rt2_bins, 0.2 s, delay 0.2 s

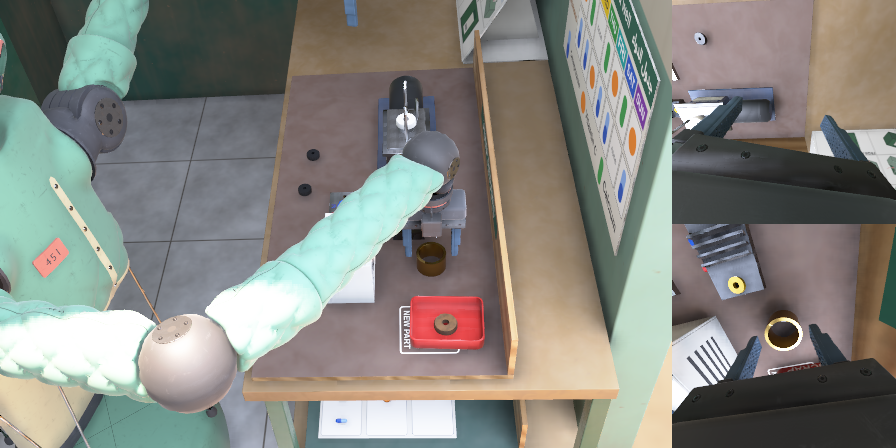R 784 170 60, 0 0 -100, 97 26 0, 68. L 534 619 237, 0 0 -100, 0 100 0, 110. Camera 1005 -724 1125, -27 62 -73, 95 31 -9

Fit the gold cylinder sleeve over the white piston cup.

0 128 128 125 128 128 128 98 128 128 128 128 128 128 0
